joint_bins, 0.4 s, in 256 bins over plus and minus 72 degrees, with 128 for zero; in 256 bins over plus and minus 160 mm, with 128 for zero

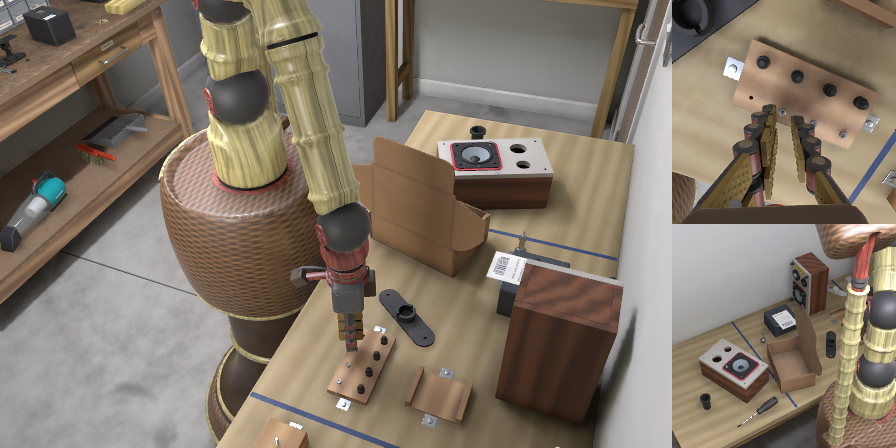R joints 38 10 39 107 0 25 -62, 384 -273 56, -1 0 -100, 42 -91 -1, 14. Torso joints 286. Base. Camera 692 -876 935, -35 66 -66, 91 41 -7

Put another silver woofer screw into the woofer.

128 128 128 128 128 128 128 27 128 128 128 128
